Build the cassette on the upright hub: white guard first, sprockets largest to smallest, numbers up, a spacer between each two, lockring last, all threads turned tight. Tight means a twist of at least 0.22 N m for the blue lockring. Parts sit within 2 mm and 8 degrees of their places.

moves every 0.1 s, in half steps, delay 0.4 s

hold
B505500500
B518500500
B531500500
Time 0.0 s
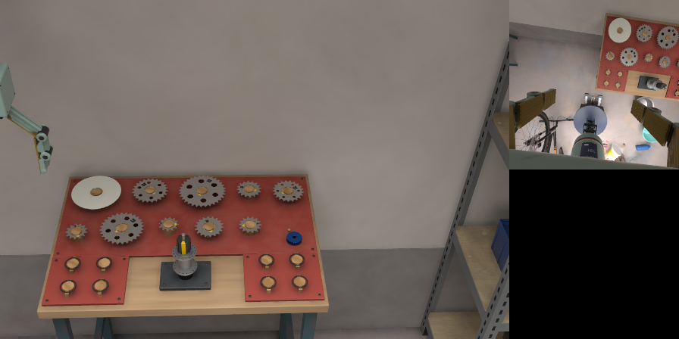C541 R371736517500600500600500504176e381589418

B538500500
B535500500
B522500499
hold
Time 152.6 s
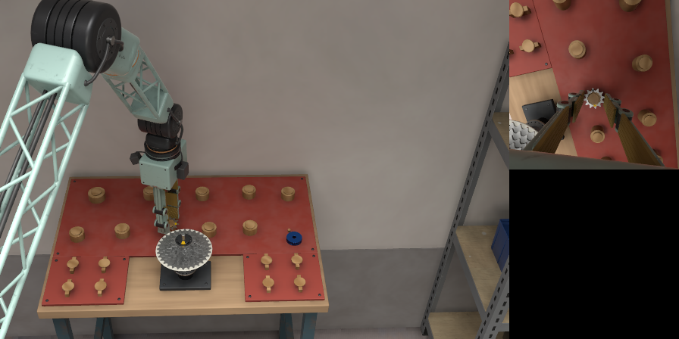C541 R450825571500600500531500595051e428646504

R510438473500522500500
R514430462498544502500
R515430454498562502500
R518434451498570502500
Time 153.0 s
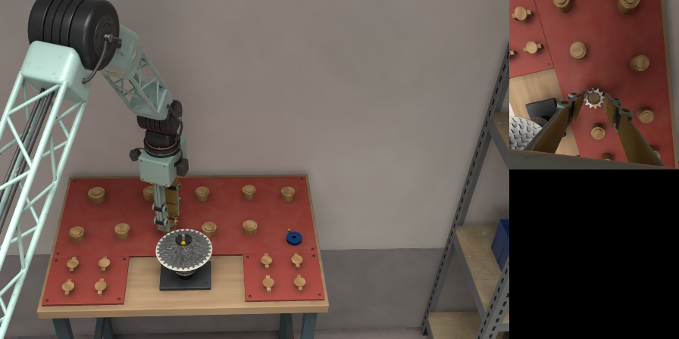C541 R451821571500600500532500595051e427644502

R518436451496572501500
R519440449496574501500
R519442445496574501500
R520448441496572499500
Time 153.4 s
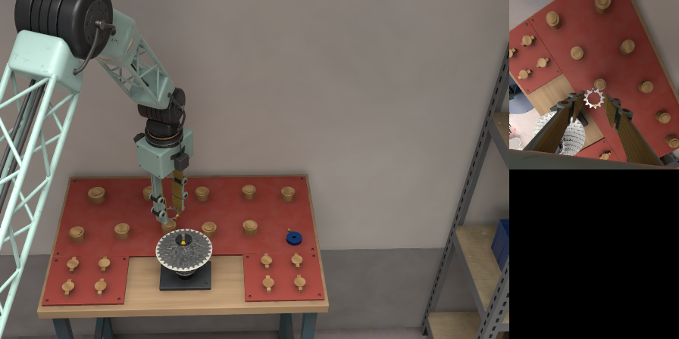C541 R454806562500600502565499576051e427632491

R523458435496572499500
R525476429498568502500
R527496428498558502500
R522520443496538501500
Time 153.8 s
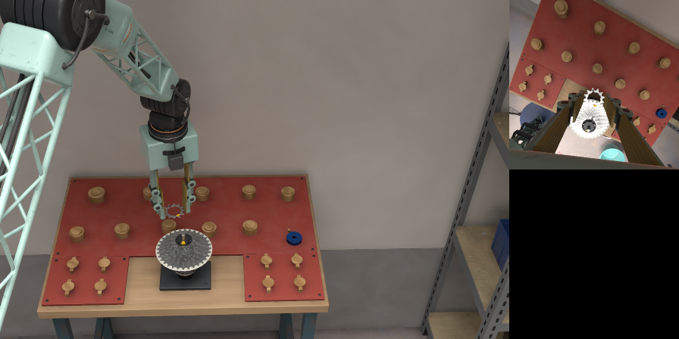C541 R458792550500600501596500529051e427620479

R514534462496518499500
R508536483
R502526492
R500512500
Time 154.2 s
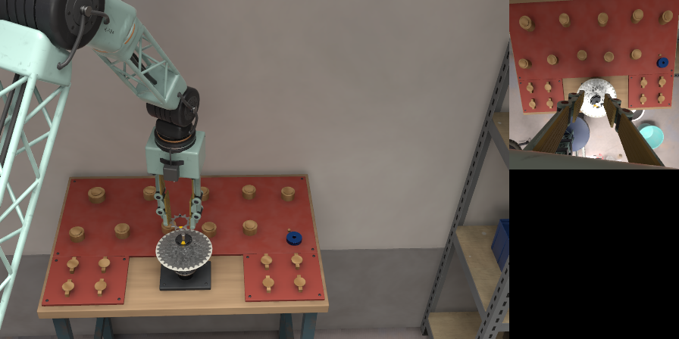C541 R463788535499600502598501482051e429613468

R500504500
hold
hold
R500502500
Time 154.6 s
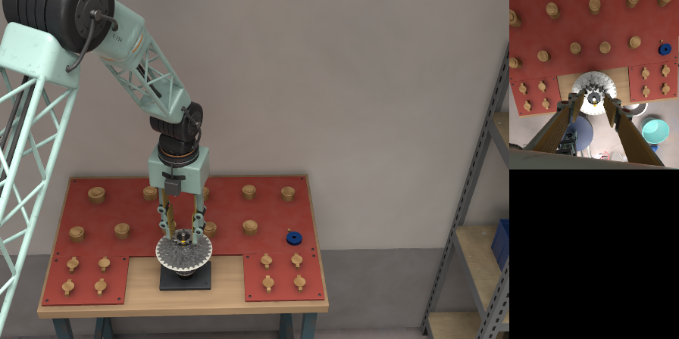C541 R464795531500600500597500478051e433615469

hold
R500504500
R500506500
R500506500
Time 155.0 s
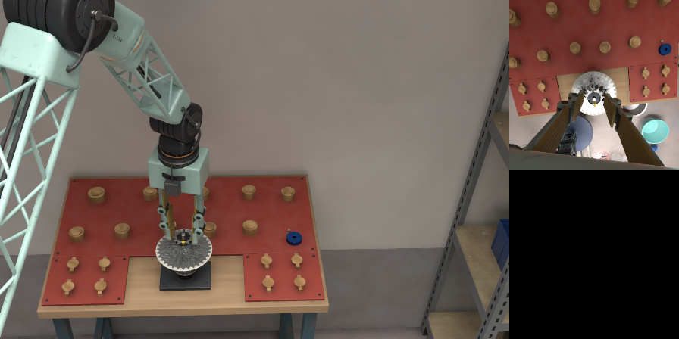C541 R465795531500600500597500478051e433615469

R500504500
R500502500
R500502500
R500502500
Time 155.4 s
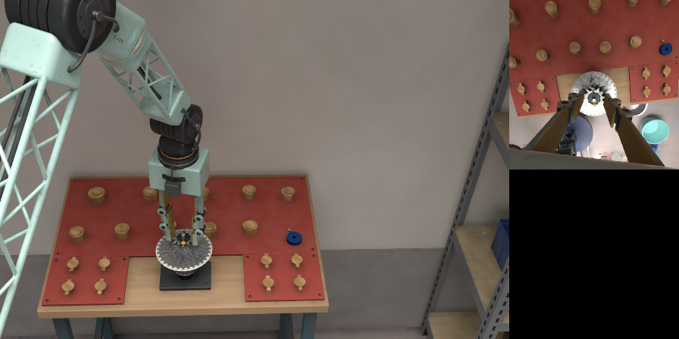C541 R465796531500600500597500478051e433616470

hold
hold
hold
R500500500500500500514
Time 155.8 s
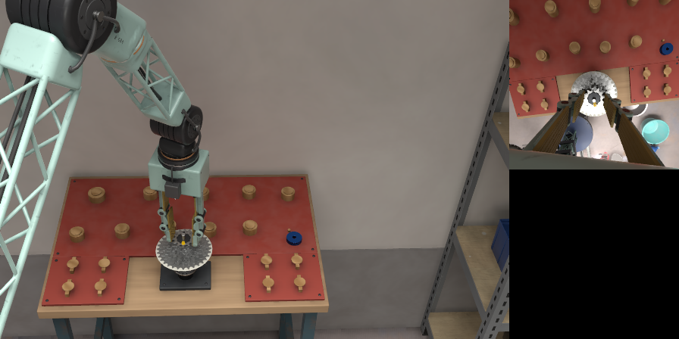C541 R465797531500600500597500478051e433616470

hold
hold
hold
R500494500
R500482500
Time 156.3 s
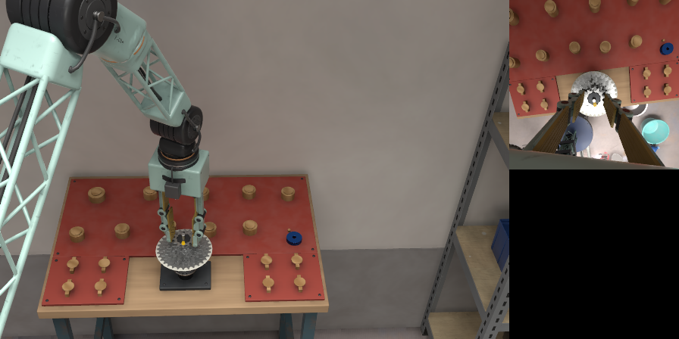C541 R465797531500600500597500478056e433616471

R507466504500500500493
R518454510500498500500
R539458518500494500500
R560476526500488500500
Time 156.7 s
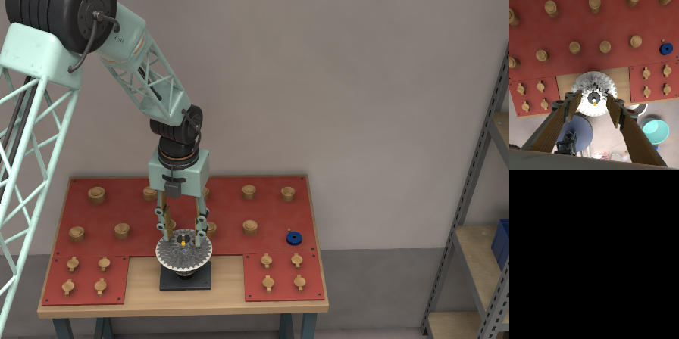C541 R465796531500600500597500478065e433616470

R579500534500478502500
R586520540500468500500
R590534541500462498500
R590540541500460498500
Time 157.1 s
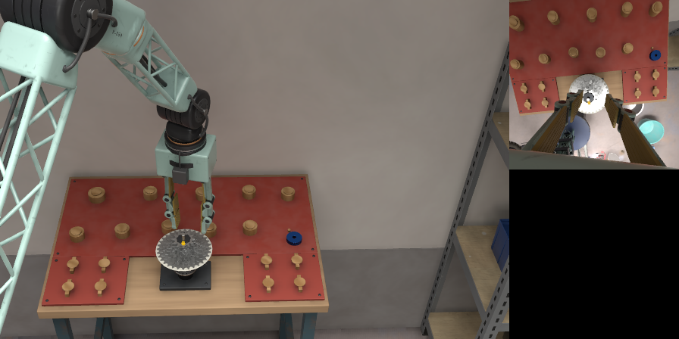C541 R471787534500600500598500481058e433613466

R590544539500460498500
R588546538503460496500
R588548538505460495500
R586548538505460497500
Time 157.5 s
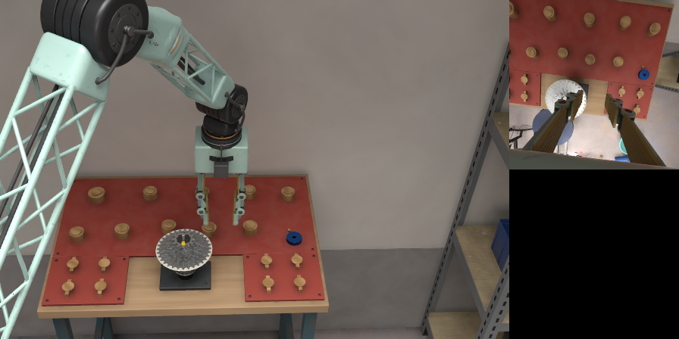C541 R489791543499600499600501506058e444622472

R586548540503460496500
R586550540503460496500
R584552538503464495500
R579554534505470495500
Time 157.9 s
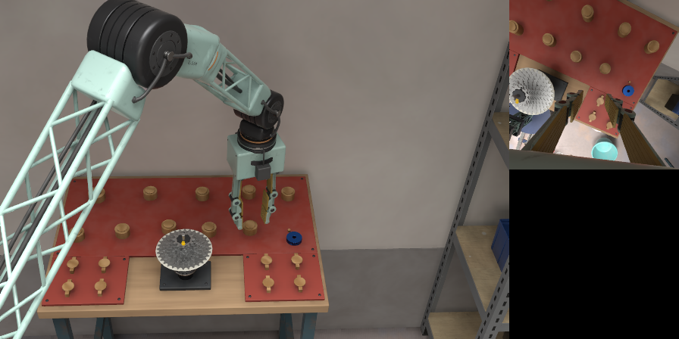C541 R509801551498600499593502536058e457636480

R561554529505480497500
R547552520503490495500
R528544512503496495500
R511532506
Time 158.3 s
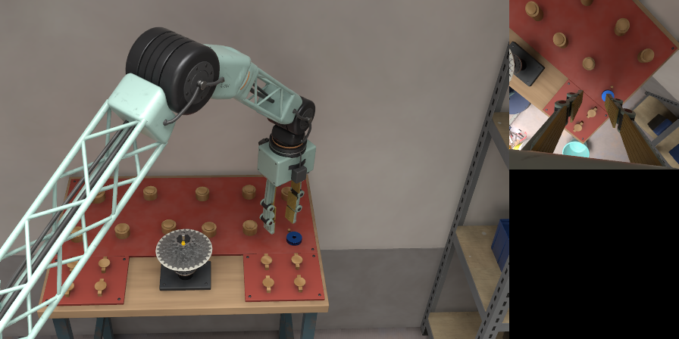C541 R527812559498600498579502561058e469653486

R504520503
hold
hold
hold
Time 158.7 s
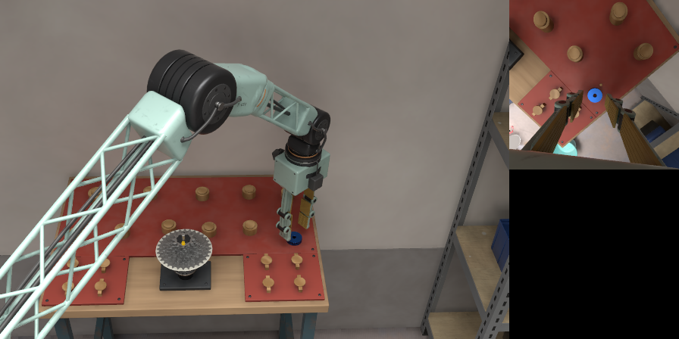C541 R536822563499600499574502567058e477666490

R500510500
R500518500
R500524502
R498520502
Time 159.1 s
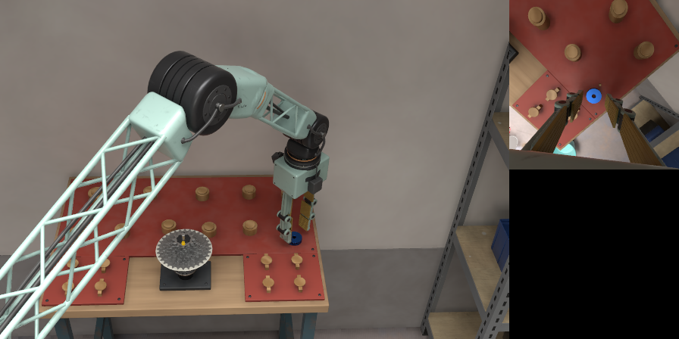C541 R536823563500600500574500567058e477667491

R500514500
R500508498500500500472
R500504500
hold
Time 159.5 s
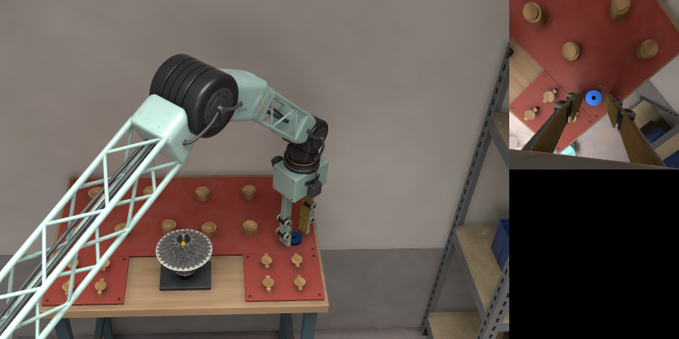C541 R536827563500600500574500567058e478669492

hold
hold
hold
R500498500
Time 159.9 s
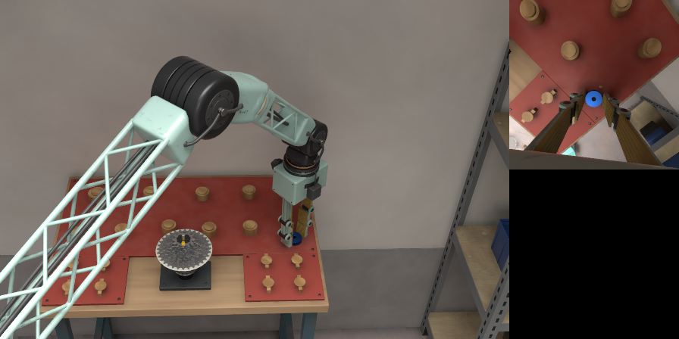C541 R536829563500600500574500567041e478670492

R500490500
R498476498
R483460492500496500500
R466446485500490500500
R446440475500474500500
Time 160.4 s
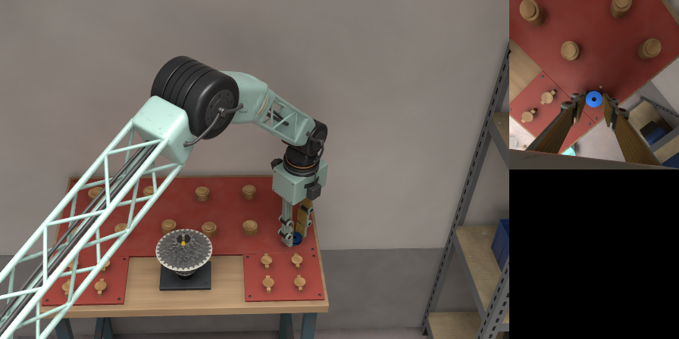C541 R536829563500600500574500567040e478670492

R431440468498456502500
R423444466498444502500
R421446466495436503500
R422448464495432503500
